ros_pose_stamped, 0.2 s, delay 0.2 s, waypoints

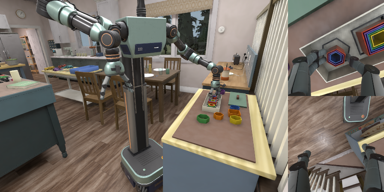R 363 -368 309, 0 0 -100, 0 100 0, 126, tips 0 -75 146, 12 74 147, -12 74 147. L 336 532 43, 0 0 -100, -6 -100 0, 47, tips 0 32 145, 12 -32 146, -12 -32 146. Base. Camera 968 -616 534, -78 51 -36, 56 82 -5
right_pose: {position: {x: 0.3630, y: -0.3682, z: 0.3090}, orientation: {x: 0.000, y: -1.000, z: 0.000, w: 0.001}}
right_gripper: {position: 0.1261}
right_thumb: {thumb_x: 0.0000, thumb_y: -0.0749, thumb_z: 0.1456}
right_index: {index_x: 0.0115, index_y: 0.0737, index_z: 0.1467}
right_middle: {middle_x: -0.0115, middle_y: 0.0737, middle_z: 0.1467}
left_pose: {position: {x: 0.3357, y: 0.5317, z: 0.0425}, orientation: {x: -0.999, y: 0.032, z: -0.002, w: 0.002}}
left_gripper: {position: 0.0466}
left_thumb: {thumb_x: 0.0000, thumb_y: 0.0316, thumb_z: 0.1453}
left_index: {index_x: 0.0115, index_y: -0.0320, index_z: 0.1465}
left_middle: {middle_x: -0.0115, middle_y: -0.0322, middle_z: 0.1464}
base: {forward: 0.0000, left: 0.0000, turn_left: 0.000}

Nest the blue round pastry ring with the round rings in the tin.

right_pose: {position: {x: 0.3633, y: -0.3677, z: 0.3091}, orientation: {x: 0.000, y: -1.000, z: -0.001, w: 0.001}}
right_index: {index_x: 0.0115, index_y: 0.0736, index_z: 0.1468}
right_middle: {middle_x: -0.0115, middle_y: 0.0736, middle_z: 0.1468}
left_pose: {position: {x: 0.3654, y: 0.5216, z: 0.0834}, orientation: {x: -0.999, y: 0.034, z: -0.001, w: -0.002}}
left_gripper: {position: 0.0503}
left_thumb: {thumb_x: 0.0000, thumb_y: 0.0336, thumb_z: 0.1453}
left_index: {index_x: 0.0115, index_y: -0.0330, index_z: 0.1465}
left_middle: {middle_x: -0.0115, middle_y: -0.0332, middle_z: 0.1464}
base: {forward: 0.0000, left: -0.0002, turn_left: 0.000}
